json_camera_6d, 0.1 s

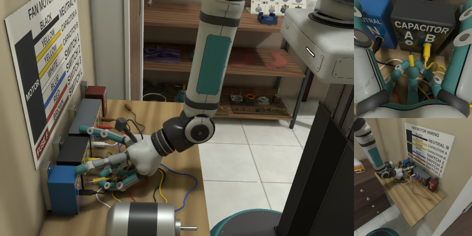R -172 136 778, -86 49 15, 29 21 93, 85, tips 0 -119 127, 112 -36 129, 6 10 147, 12 -17 93, -15 -4 146. Base. Camera 556, 7 -84 -53
{"arm": {"position": [-0.172, 0.136, 0.778], "rotation": [-0.425, -0.846, 0.323, 0.289, 0.211, 0.934], "gripper": 0.085, "thumb": [0.000, -0.119, 0.127], "index": [0.112, -0.036, 0.129], "middle": [0.006, 0.010, 0.147], "ring": [0.012, -0.017, 0.093], "little": [-0.015, -0.004, 0.146]}, "base": [0.000, 0.000, 0.000]}

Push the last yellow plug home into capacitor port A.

{"arm": {"position": [-0.172, 0.138, 0.779], "rotation": [-0.427, -0.846, 0.320, 0.291, 0.207, 0.934], "gripper": 0.086, "thumb": [0.000, -0.119, 0.127], "index": [0.112, -0.036, 0.129], "middle": [0.010, 0.010, 0.146], "ring": [0.012, -0.017, 0.093], "little": [-0.017, -0.005, 0.147]}, "base": [0.000, 0.000, 0.000]}
